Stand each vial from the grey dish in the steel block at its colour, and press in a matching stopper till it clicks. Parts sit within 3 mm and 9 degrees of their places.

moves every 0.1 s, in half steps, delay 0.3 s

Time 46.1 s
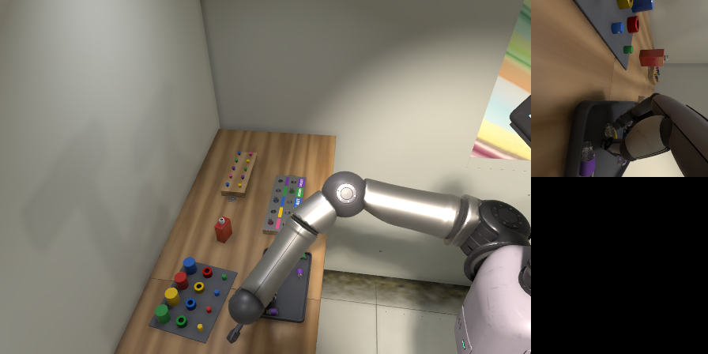C541 R490715393552582524458500591004t513527605i513552606m505536563r492533556e530638398

Rt501506498i501496498m500500497
Rm500500497r500500498
Rr500500498
Rt500506499m500500498
hold
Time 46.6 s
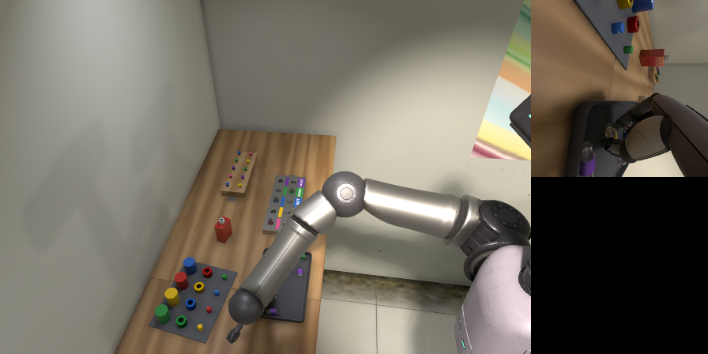C541 R490716393552582524458500591004t513527604i513551605m505537559r492533553e530638398

Rm500500499r500501499
R502494498
R502480498t500505498
R502460502499500504500
R507444515493498516500
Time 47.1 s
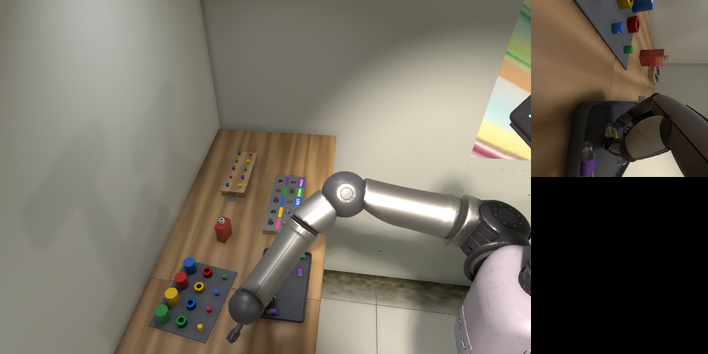C541 R490715393552582524458500591004t513528605i513551605m505537557r492534551e530638398

R512438532487496529500i500496499
R516446556481494540500e563432601
R521460573479494544500e577444614
R523472585477494545500e588460620
R524478587477494543500i501494499e600474618
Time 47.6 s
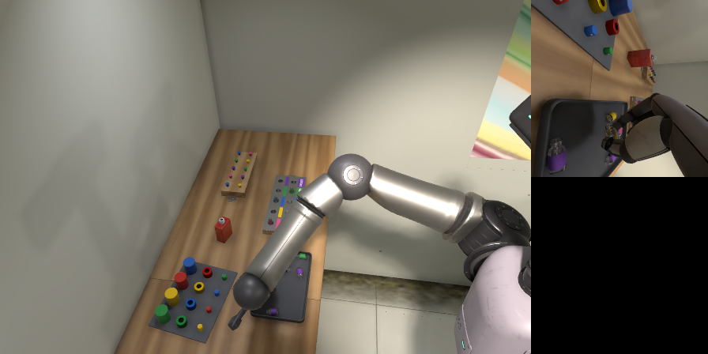C541 R491706398541589520456500590004t512528604i513551605m505537557r492534551e536628407

R524482589475494543500t501506499i501493499m500500499r500501499
R526486589475494543500t501505499i501494499
R526488589475494543500i501495498
R526492589475494543500
R524494589475494543500t500505499i500496499m500500501r500500501
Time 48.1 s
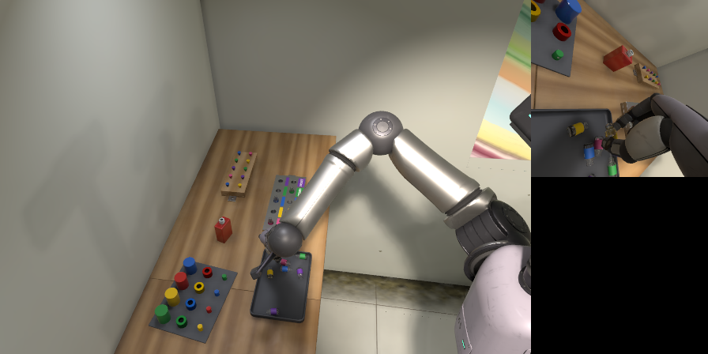C541 R494702415510599506452500588004t513528604i513551606m505537556r492535550e556623430

R524498589475494543500
R522500590475494543500
R522502590475494543500
R522506590475494543500
R522510590473494543500e629644504
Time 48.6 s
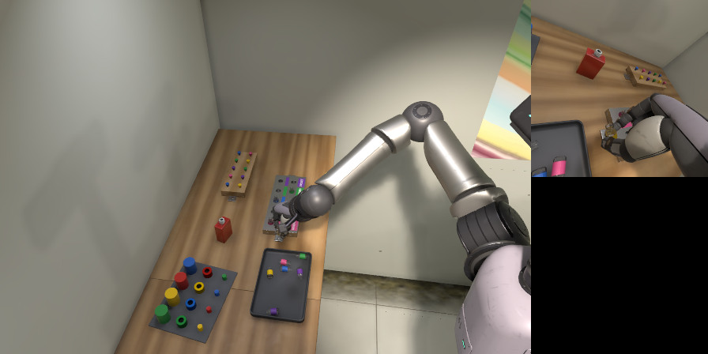C541 R498701433480597488448500586004t513528605i513552606m505537557r492535551e585634447

R522514591473494543500e613632486
R522518590473494541500e593604477
R521528582474496539500e567576476
R516534566478496534500
R510526545484498525500
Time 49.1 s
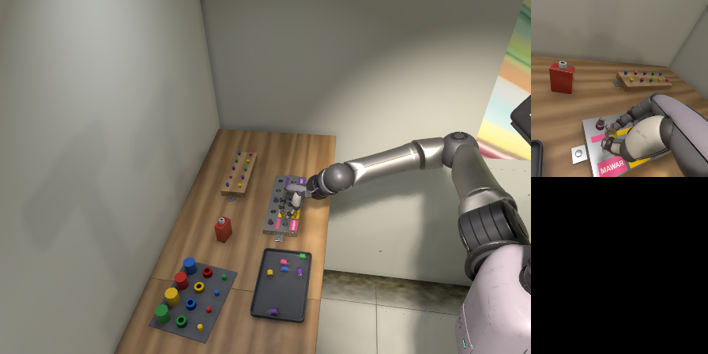C541 R501703451454583469444500583004t513528605i513552606m505537557r492535551e610660449

hold
hold
R500500498
R500500498
hold
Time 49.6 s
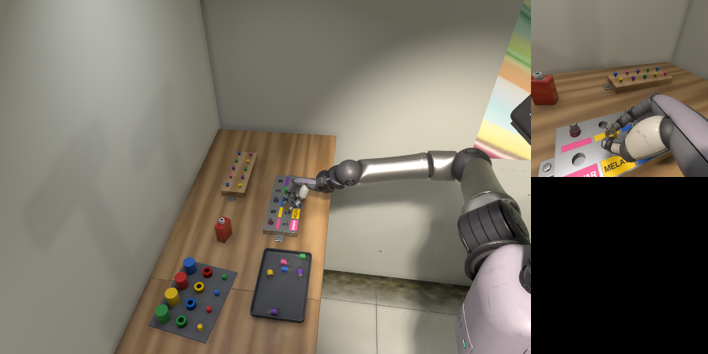C541 R503707460442571459443500582004t513528605i513552606m505537557r492535551e616666446

R500502498
R499508496
R497512496
R497516496
R498518498
R500520498
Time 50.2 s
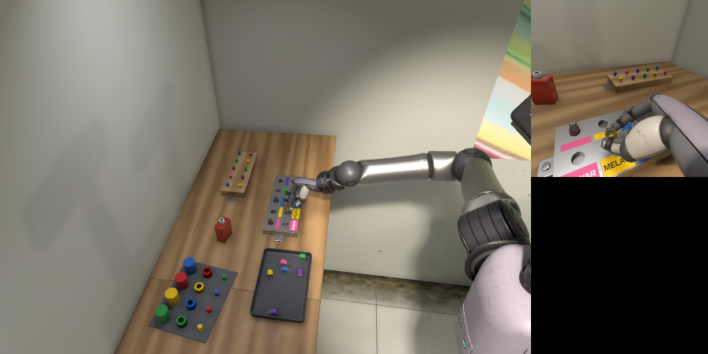C541 R503708460442571459443500582004t513528605i513552606m505537557r492535551e615666446

R500516498
hold
hold
R500500498
hold
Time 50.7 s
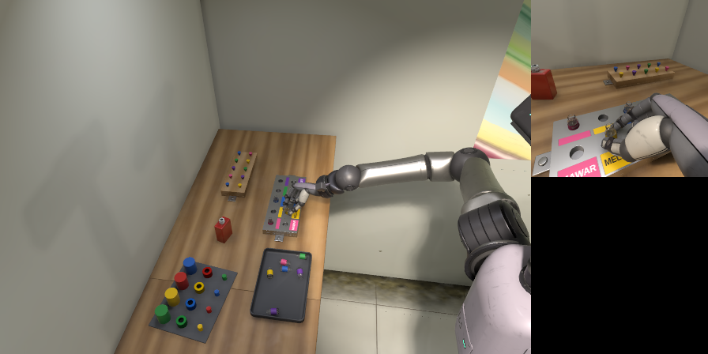C541 R503712460442571459443500582004t513528605i513552606m505537557r492535551e614665447

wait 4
R498500498
hold
hold
hold
R500500498t500503499i501496499
R502502498t500501500i500499500
Rt500499500i500501500
R502500498t500498500i500502500
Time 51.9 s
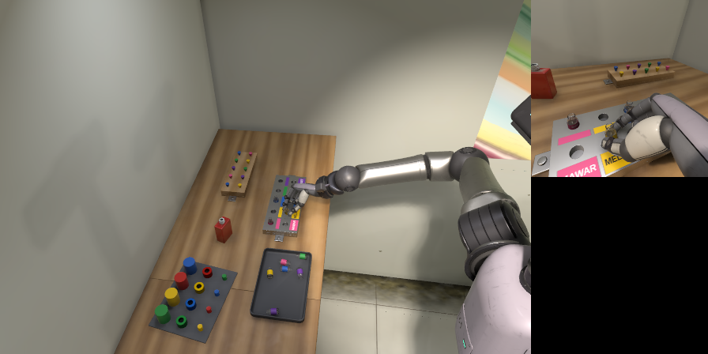C541 R503712460442571459443500582004t513528605i513552606m505537557r492535551e614665447

R500498498t499496500i499503500
R498492498t499495500i499505500
R498478498502498500500t499493500i499506500m500500502r500499502
R495464495502492498500t500495500i500505499m500500504r500499503
R490454479505482493500t500498500i500502500m500500504r500499504
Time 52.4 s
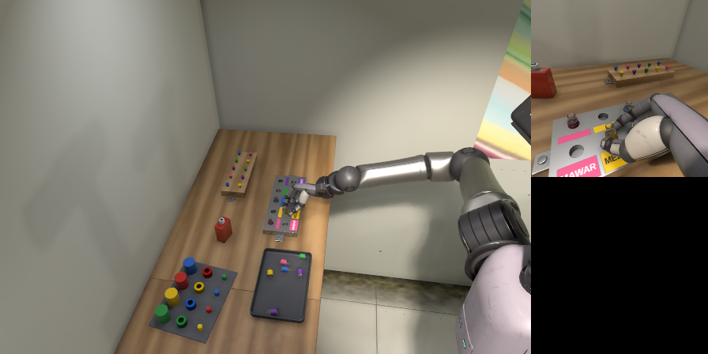C541 R503712460442571459443500582007t513526605i513554606m505537557r492535551e614665447

R485452462508470490500i500500499m500499503
R478462443512462488500i500499500m500500502
R474472432514458487500r500500501
R472484424516456487500
R472488420516456487500
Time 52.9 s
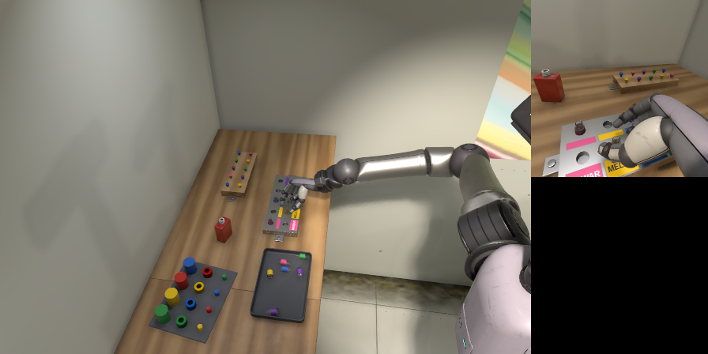C541 R502705457449574456434500576014t512520605i512559605m505536561r492534555e612661448

R472492420516456489500
R471494418516458489500
R471496418517458491500
R473498417517458491500
R473502417517456493500
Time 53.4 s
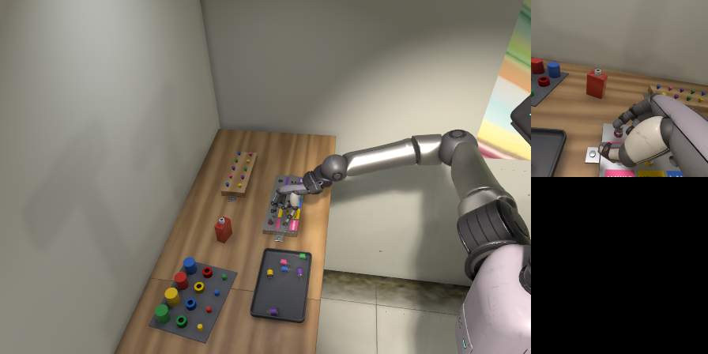C541 R497702442470583452415499552014t513521605i513558605m505536562r492534555e602651450

R473504417517456495500
R473508417518456497500
R473514419520458496500
R477522429518460497500
R482530442516464499500
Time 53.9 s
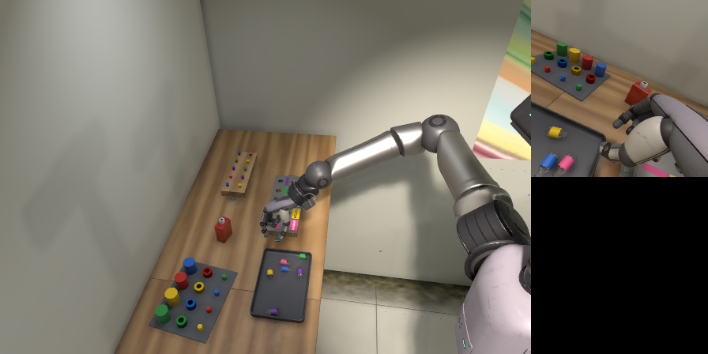C541 R491703426489589457403500524014t513521605i513558605m505536562r492534555e588640449

R489524461510476500500
R496514480506486501500
hold
hold
hold
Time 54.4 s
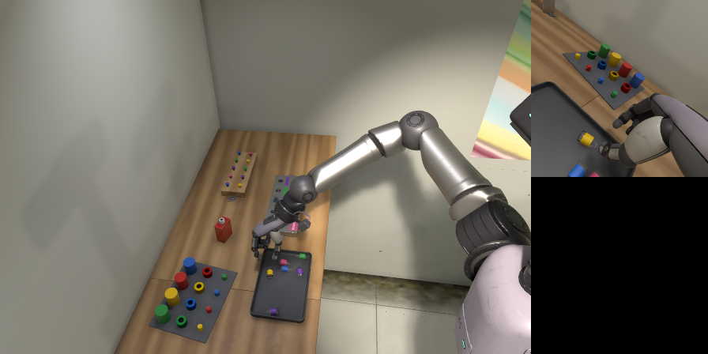C541 R488708414500594465400500500014t513521605i513558605m505536562r492534555e577637446

hold
R506506489t500503499i500498499
R513514479t501507499i501493499m500500499r500500499
R516526475t500502500i500498500m500500501r500499500
R513534479t500505499i500496499m500500499r500500499
R508536486t500499501i500501501m500500501r500500501
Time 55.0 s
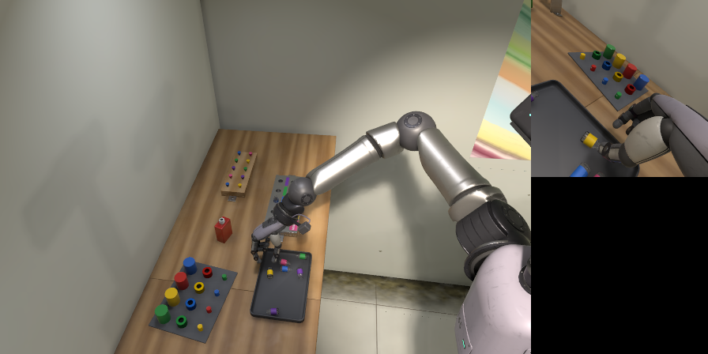C541 R488709413500594466400500499012t513522604i513557605m505536562r492534555e577637446

R505530493t500502500i500497500r500501500
R503518495t501505499i501495499m500500498r500500498
R502508498t500498500i500501500m500500501r500500501
hold
Ri499504501r500500502
